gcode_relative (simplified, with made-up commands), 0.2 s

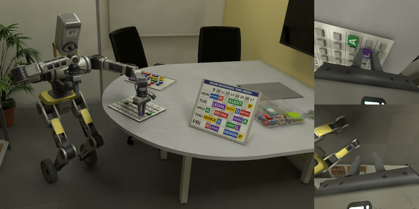R 329 -98 172, 0 0 -100, 97 -25 0, 35. L 580 213 29, 0 0 -100, 8 -100 0, 23. Base. Camera 1829 -867 896, -64 63 -44, 68 73 4

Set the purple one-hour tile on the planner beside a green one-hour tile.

T2 G91 G1 X0.4 Y-0.1 Z-1.3 A0.0 B-0.2 C0.0 S0.0
